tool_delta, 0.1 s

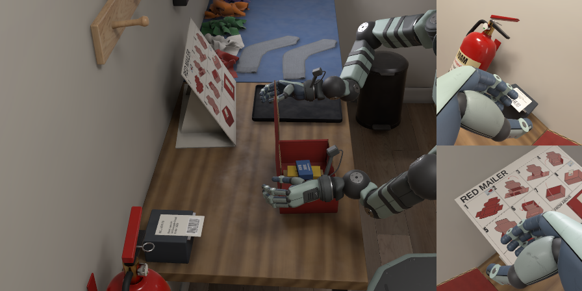R 100 927 1591, -82 15 -55, -55 0 83, 30, tips 13 18 104, 18 61 105, 3 61 105, -10 61 102. L 83 928 1175, -79 13 59, 60 0 80, 30, tips 13 -18 105, 17 -60 106, 3 -61 105, -10 -61 102. Base. Camera 1105, -3 57 82, 100 5 0

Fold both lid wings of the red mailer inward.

R502500499500500500501t500500500i500500500m500500500r500501500 L501502499500500500499i500500500m500500500r500500500 B500500500
